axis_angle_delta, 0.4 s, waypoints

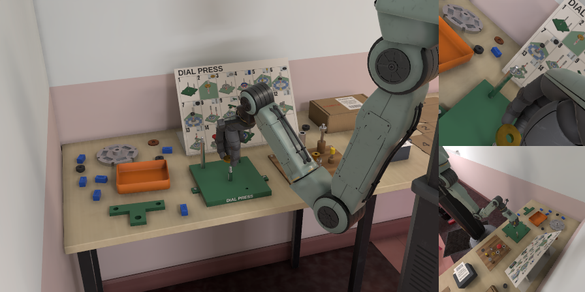R 583 97 884, 0 0 -100, 99 -13 0, 31, tips 20 30 149, 31 80 150, 8 81 150, -14 52 67. Base. Camera -472 768 1588, 76 -46 -47, -52 -85 -1

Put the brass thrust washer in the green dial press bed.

position: 0.1 -0.2 -1.4; rotation: -0.75 -0.66 0.03 0.4; gripper: 1.7; thumb: 0.1 1.5 -0.3; index: -0.1 -0.8 -0.2; middle: 0.0 -0.8 -0.3; ring: 0.0 -0.1 0.0
base: 0.0 0.0 0.0
